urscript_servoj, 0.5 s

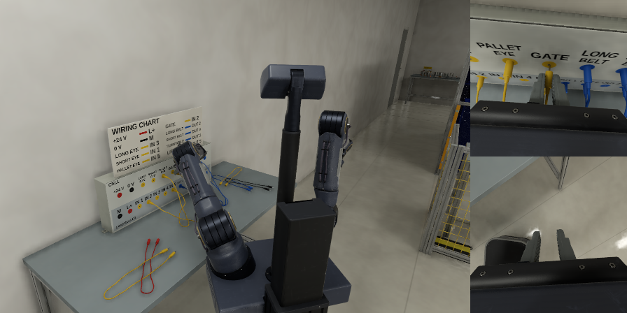R joints -52 18 -96 107 -152 -51 111, 406 -408 254, 37 8 -93, 20 -98 0, 26. L joints 1 58 12 56 -79 53 79, 755 286 195, 55 46 -70, 64 -77 -1, 11. Torso joints 532. Base. Camera -791 371 890, 90 -24 -37, -25 -97 2
servoj([-0.9041, 0.3148, -1.6827, 1.8692, -2.6567, -0.8815, 1.9289]) # right
rq_move(194) # right
servoj([0.0209, 1.0083, 0.2022, 0.9753, -1.3844, 0.9328, 1.3843]) # left
rq_move(229) # left
set_torso([0.532])
set_base([0.000, 0.000, 0.0000])

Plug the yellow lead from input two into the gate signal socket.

servoj([-0.8961, 0.3173, -1.6735, 1.8669, -2.6557, -0.8818, 1.9306]) # right
servoj([0.0327, 1.0504, 0.2032, 0.8869, -1.3733, 0.9270, 1.3329]) # left
rq_move(255) # left
